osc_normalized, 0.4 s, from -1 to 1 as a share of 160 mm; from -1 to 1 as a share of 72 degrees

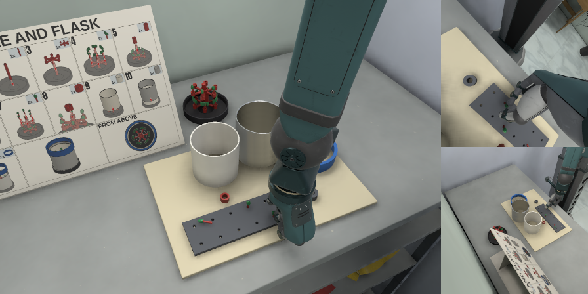R 387 189 33, 60 -3 -80, -80 4 -60, 8, tips 20 18 125, 20 40 114, 6 40 64. Base. Camera 131 447 573, 61 -34 -72, -50 -87 -1

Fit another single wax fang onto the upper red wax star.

[0.001, 0.007, -0.089, 0.000, 0.000, -0.014, 0.85, 0.000, 0.000, 0.000, 0.000, 0.000, 0.000, 0.000, 0.000, 0.000, 0.000, 0.000, 0.000]
